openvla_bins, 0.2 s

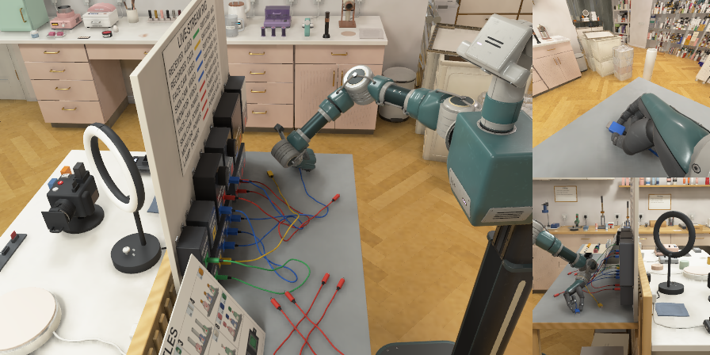R 118 -52 1713, -18 33 93, 93 -24 27, 8, tips 16 30 124, 15 61 126, 7 45 62, -10 43 56, -22 41 51. Base. Camera 972, -3 -81 -58

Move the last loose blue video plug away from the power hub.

128 128 128 128 128 128 0 128 121 130 127 135 130 128 128 128 128 128 128 128 128 128 128 128 128
